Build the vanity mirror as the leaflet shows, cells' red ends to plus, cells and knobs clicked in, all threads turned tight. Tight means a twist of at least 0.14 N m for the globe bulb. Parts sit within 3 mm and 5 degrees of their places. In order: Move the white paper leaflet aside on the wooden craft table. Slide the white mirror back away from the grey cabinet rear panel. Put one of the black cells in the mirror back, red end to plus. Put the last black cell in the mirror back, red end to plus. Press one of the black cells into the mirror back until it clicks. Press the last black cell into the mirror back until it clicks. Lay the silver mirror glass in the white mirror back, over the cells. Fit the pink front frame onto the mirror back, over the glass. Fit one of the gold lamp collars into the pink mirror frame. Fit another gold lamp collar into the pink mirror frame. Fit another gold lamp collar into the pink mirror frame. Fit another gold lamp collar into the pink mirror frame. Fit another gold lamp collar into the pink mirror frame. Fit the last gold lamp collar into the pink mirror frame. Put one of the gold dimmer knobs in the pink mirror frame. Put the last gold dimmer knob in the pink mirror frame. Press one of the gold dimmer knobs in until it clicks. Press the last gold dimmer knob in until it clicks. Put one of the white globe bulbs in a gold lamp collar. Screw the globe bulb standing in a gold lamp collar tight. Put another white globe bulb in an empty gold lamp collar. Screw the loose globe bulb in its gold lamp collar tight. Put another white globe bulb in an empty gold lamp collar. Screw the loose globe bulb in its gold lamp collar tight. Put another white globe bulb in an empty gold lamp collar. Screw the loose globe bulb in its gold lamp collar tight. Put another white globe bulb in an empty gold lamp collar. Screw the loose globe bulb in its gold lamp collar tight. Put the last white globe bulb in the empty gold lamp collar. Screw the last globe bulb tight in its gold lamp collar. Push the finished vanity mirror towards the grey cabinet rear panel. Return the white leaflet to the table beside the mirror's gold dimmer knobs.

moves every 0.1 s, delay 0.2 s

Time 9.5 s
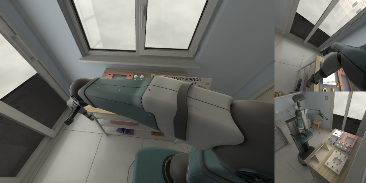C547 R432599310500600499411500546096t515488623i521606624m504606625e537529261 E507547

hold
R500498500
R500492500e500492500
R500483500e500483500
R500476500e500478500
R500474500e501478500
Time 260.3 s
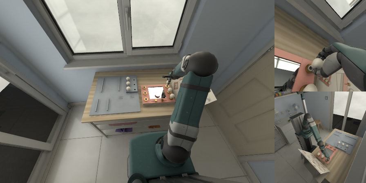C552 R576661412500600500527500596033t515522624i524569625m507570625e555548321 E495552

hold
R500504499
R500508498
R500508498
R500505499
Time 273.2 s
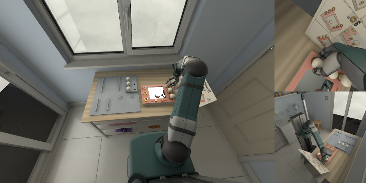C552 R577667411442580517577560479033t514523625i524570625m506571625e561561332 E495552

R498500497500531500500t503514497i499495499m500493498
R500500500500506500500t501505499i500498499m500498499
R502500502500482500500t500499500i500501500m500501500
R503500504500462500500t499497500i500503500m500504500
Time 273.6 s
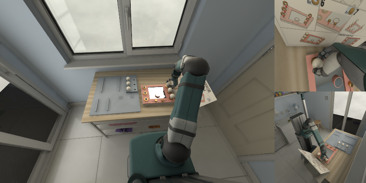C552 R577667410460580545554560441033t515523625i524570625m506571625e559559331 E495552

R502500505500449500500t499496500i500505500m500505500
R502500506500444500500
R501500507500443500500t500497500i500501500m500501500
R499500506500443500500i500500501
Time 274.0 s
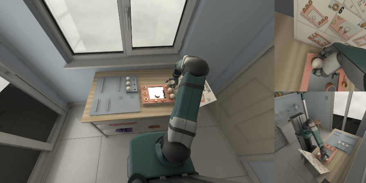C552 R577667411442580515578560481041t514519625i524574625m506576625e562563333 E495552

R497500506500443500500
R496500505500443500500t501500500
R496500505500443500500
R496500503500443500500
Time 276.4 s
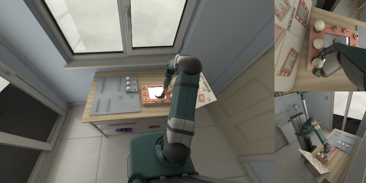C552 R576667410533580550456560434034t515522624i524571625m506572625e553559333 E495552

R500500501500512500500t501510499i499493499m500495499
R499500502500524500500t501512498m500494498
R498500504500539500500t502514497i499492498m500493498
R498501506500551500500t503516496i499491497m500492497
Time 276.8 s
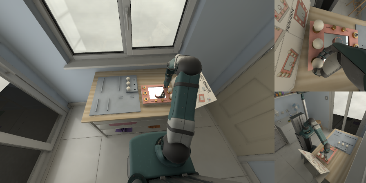C552 R576667410539580546448560439033t514523624i524571626m506572625e553560334 E495552

R498501507501557500500
R500500507501558500500i499491498
R501500507501558500500
R502500506500557500500t502513497i499491498m499492498
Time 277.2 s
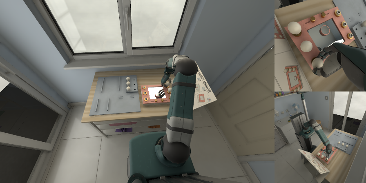C552 R575667411560580508421560489033t515523624i524571625m507572625e553566338 E495552

R503500506500557500500t503515496i498490498
R504501505501557500500t502513497i498491498
R505500504501557500500t502511497i498492498m500494498
R506500503500557500500t502510498i499493499m500496499
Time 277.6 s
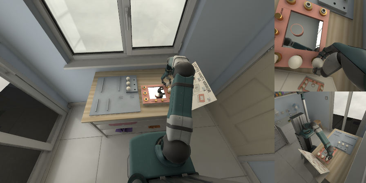C552 R576667412546580461439560551033t515523624i524571625m506571625e556572341 E495552

R506500502500557500500
R506500500500556500500
R506500499500557500500t501511498
R506500498500557500500
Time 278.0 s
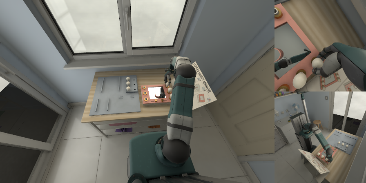C552 R576667412502580440497560580033t516522624i524571625m506571625e560574341 E495552

R505500497500557500500
R504500496500557500500
R504500495500557500500
R502500494500557500500t503513497m501496499
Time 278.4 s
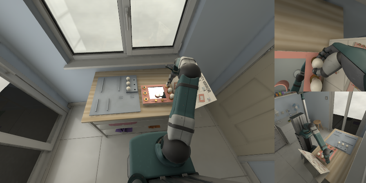C552 R577667412457580458557560556033t514522624i524570625m505571625e562569338 E495552

R501500494500556500500t503511498
R500500494500556500500t503512498
R498500494500557500500t503514497i498493498m500495499
R497500495499555500500t503516496i498492498m500494498
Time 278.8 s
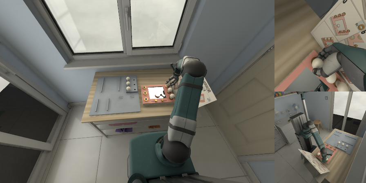C552 R577668411440580504580560496033t515522624i524570625m506571625e562562333 E495552

R497500497499545500500t503516496i498491498m500493498
R498500498500531500500t502510498i499494499m500496499
R500500500500508500500t501503500i500498500m500499500
R501500502500485500500t500499500i500501500m500501500
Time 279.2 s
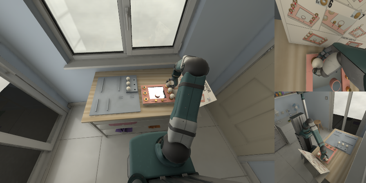C552 R577668410457580542557560444033t515523624i524571625m506571625e559559331 E495552

R503500504500467500500t500497500i500503500m500503500
R503500505500456500500t500496500i500503500m500504500
R502500505500451500500
R501500506500450500500i500502500
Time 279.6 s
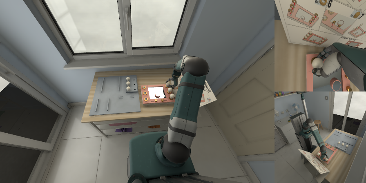C552 R577667411447580529570560461038t515520624i524573626m506573625e561561333 E495552

R500500505500450500500
R499500505500450500500
R498500505500450500500
R497501505500450500500m501500500
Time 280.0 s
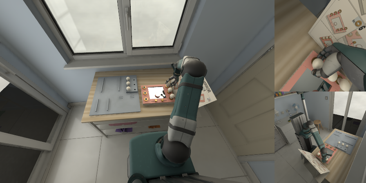C552 R577668411441580486578560518042t515518624i524575626m506575625e562567336 E495552

R496500504501450500500
R496500503500452500500t500505500i500494500m500495500
R497500502500460500500
R497500501500471500500t500505500i500494500m500495500
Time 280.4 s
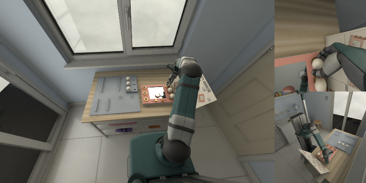C552 R577668412470580448540560569040t515519624i524574626m507574625e562572340 E495552

R498500500500484500500t500499500i500499500m500495500
Rt500503499i500497499m500499499
Rt500510498i499493498m500496498
Rt501518496i499491498m500494498
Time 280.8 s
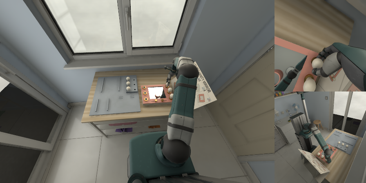C552 R577668412485580442520560577036t515520625i524571626m506570626e561574341 E495552

Rt501519496i499490498m500492498
hold
R501500500500508500500t502526492i498485496m500487495
R503500499500523500500t503532489i497483495m499484494
R504500498500534500500t503533489i497482495m499483494
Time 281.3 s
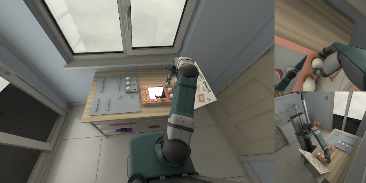C552 R577668412484580442521560577033t515523624i524570625m506571625e561573340 E495552

R504500497500537500500t504533488
R504500497499538500500
R504500496499538501500
R503500496499535500500
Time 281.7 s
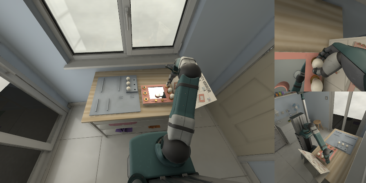C552 R577668412459580457554559559032t515523624i524569625m506570625e562570338 E495552

R502500496499530500500
R501500497499527500500
R501500497499526500500
R501500497499526500500
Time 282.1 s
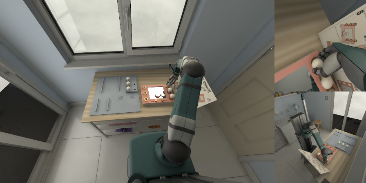C552 R577668411443580481576560527032t514523624i524569625m506570625e562566336 E495552

R500500496499526500500
R500500496499526500500
R499500496499526500500t509534488i498484495
R498500496499526500500
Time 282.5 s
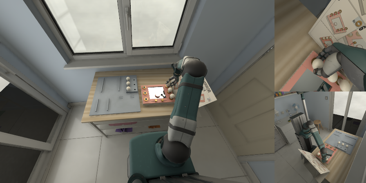C552 R577668411440580506580560493031t510523624i524567625m506570625e562563334 E495552

R498500496499526500500
R498500497499521500500t512534488
hold
R499500499499503500500t516533488m499482493
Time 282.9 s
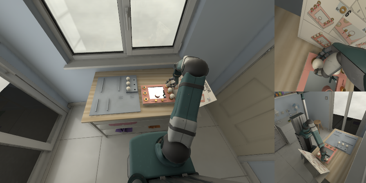C552 R577668411446580527572560466030t507524623i526567625m506571625e561561332 E495552

hold
Rt518533488
Rt510517496i497492498m500491497
R500499500t499500500i500499500m501500500
R502496499t499497500i500502500m501503500
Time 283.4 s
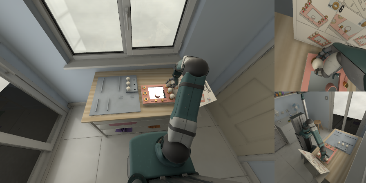C552 R577668411446580528572560465031t508524623i526568625m505570625e561560332 E495552

R504490498499502500500t499496500i500503500m500505500
R507481496t502490500i499511500m500511500
R509473495500501500500t505491500m500507500
R505473497501499500500t506495501i498507500m501503500
R497480500501496500500t505499501
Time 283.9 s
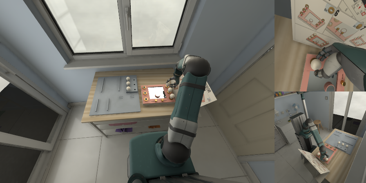C552 R579662409447580528571560463046t508516624i526576626m506579625e561557329 E495552

R482489506503487499500
R464496512506474497500t502501500i499500500
R448499517509464496500
R439500520511458494500
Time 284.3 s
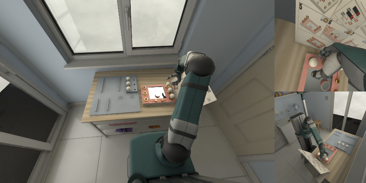C552 R572655411443580521578560481051t514514625i524580626m507579625e557554327 E495552

R435501520511456493500
R433500521511455492500
R432500521512456491500
R431500520512456490500
